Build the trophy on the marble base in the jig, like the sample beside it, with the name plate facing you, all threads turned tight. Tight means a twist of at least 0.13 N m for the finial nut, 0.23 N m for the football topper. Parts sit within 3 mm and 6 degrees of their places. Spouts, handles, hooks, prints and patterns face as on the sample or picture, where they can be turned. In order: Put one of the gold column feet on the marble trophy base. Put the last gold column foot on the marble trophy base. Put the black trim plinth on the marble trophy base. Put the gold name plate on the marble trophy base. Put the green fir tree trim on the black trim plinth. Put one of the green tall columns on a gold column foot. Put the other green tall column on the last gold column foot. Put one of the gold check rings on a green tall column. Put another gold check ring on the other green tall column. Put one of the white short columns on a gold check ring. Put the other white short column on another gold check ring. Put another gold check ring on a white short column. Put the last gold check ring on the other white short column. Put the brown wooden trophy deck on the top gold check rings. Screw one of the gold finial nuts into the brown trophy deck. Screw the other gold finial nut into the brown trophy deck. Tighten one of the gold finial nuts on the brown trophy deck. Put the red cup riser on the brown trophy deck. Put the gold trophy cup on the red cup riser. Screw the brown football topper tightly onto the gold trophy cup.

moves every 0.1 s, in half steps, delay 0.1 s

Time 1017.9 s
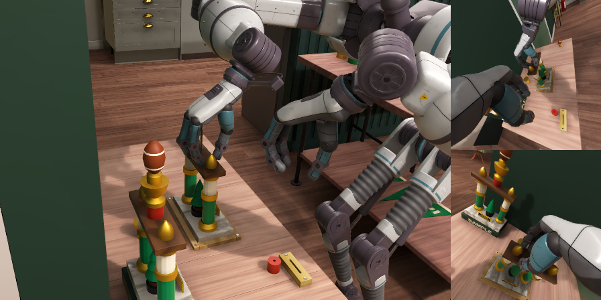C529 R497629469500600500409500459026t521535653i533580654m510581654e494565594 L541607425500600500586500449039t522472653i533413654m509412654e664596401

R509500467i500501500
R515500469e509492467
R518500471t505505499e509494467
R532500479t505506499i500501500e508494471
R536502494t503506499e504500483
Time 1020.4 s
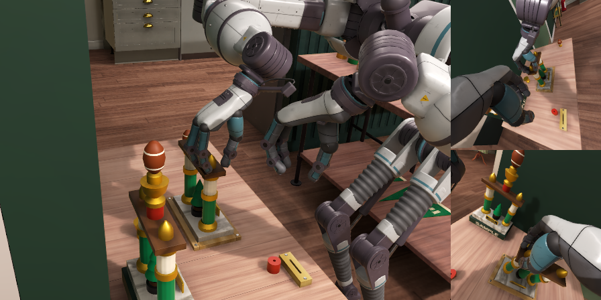C529 R502629463500600500409500459027t522536653i533581655m509585655e496565586 L541607424500600500586500449039t522472653i533413654m509412654e664596401

R487500530m500495499
R486500527
R488500528i500496499m500499500e495494528
R486500520m500501501
R480500493i499495498m500501500
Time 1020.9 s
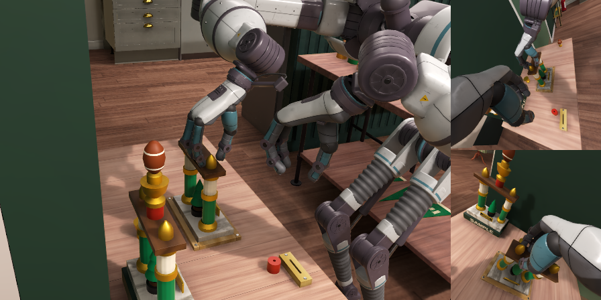C529 R499629470500600500409500459027t522535653i534584655m509580654e494565593 L541607425500600500586500449039t522472653i533413654m509412654e665596401

R479500471i499496499m500501500
R492500463i499500500
R507500466i500501501
R513500468e507498469
R518500471t504504499i501501500e509496467
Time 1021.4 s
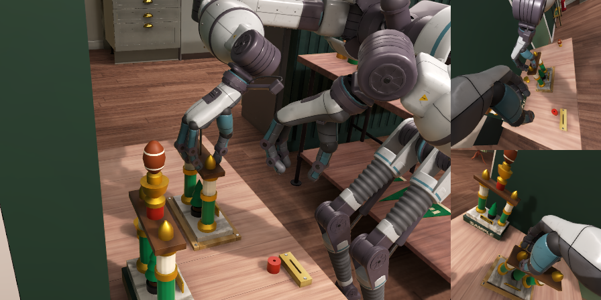C529 R497629464500600500409501459030t518530654i533581655m509581654e495566589 L541607425500600500586500449039t522472653i533413654m509412654e664596401

R531500480t504506499e508496471
R535500495t503506499e504494488
R519500511t500502500
R497498522t499500500
R491500530t499499500m500497499
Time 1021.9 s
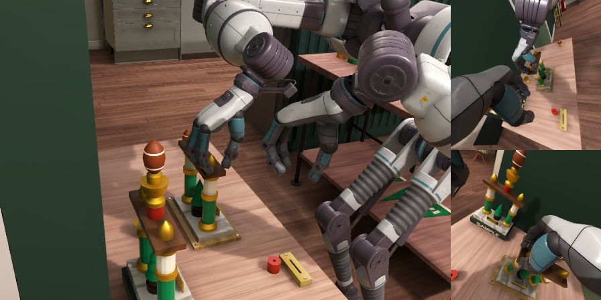C529 R503629462500600500409500459026t522536653i534581654m509584655e496565585 L541607424500600500586500449039t522472653i533413654m509412654e664596401

R495500528m500496499
R499500516
Rm500497499
Rm500497499
R502500501i499497499
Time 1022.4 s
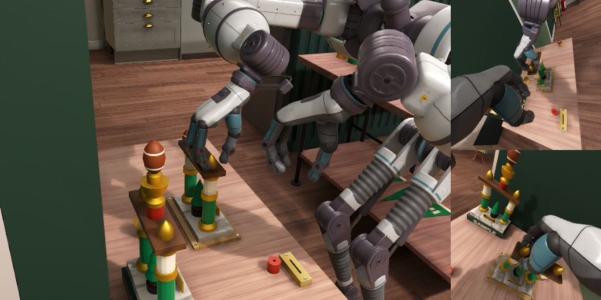C529 R501629466500600500409500459027t522535653i535584655m509582655e495565589 L541607425500600500586500449039t522472653i533413654m509412654e664596401

R499500504i499496499
R491500513
R487500522i498495499
R487500530m500501500
R488500521i498494499
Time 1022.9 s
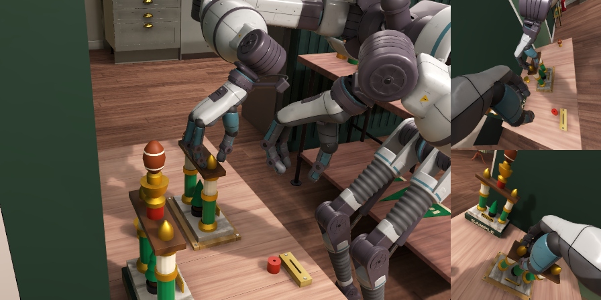C529 R499629469500600500409500459026t522535653i534584655m509579654e494566592 L541607424500600500586500449039t522472653i533413654m509412654e664596401

R481498492i499494499e502494494
R480498469m500501501
R495500462i501501500
R511502474i501503500
R517500490i501503501
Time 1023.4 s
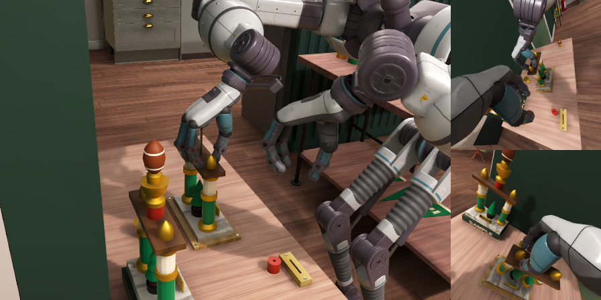C529 R497629466500600500409501459027t519532653i533579654m509581655e495565591 L541607425500600500586500449039t522472653i533413654m509412654e664596401

R514498500t503503500
hold
hold
hold
R492500497
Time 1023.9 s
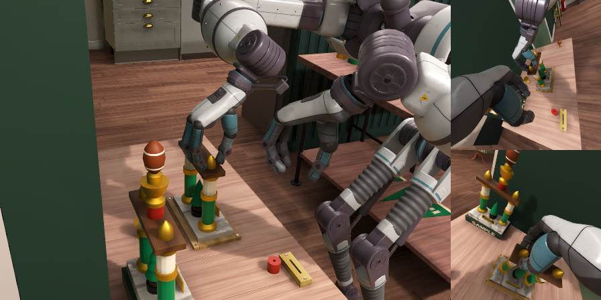C529 R499629465500600500409500459026t522535653i533581655m509581655e495565589 L541607425500600500586500449039t522472653i533413654m509412654e664596401

R486500492
R491500481t499500500
R503502475
R525502478t500505499e508494471
R539502490t501506499e507488480
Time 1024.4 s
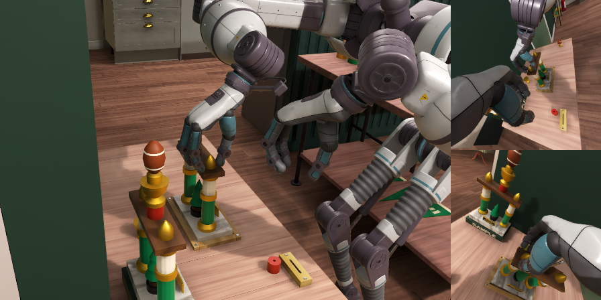C529 R499629462500600500409500459030t521531654i533581655m509581655e496566586 L541607425500600500586500449039t522472653i533413654m509412654e664596401

R527500507t501503500e501494498
R502500518t501500500
R490502528t500499500m500497499
R491500530m499496498
R490500532
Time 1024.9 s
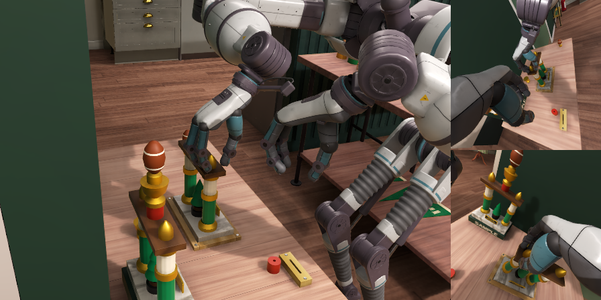C529 R502629464500600500409500459027t522535653i533581655m510584656e495565587 L541607425500600500586500449039t522472653i533413654m509412654e665596401

R486500527m499496498
R486500527m500499500
R487500525i499496499m500501501e497494522
R482500502i499495498
R477500474
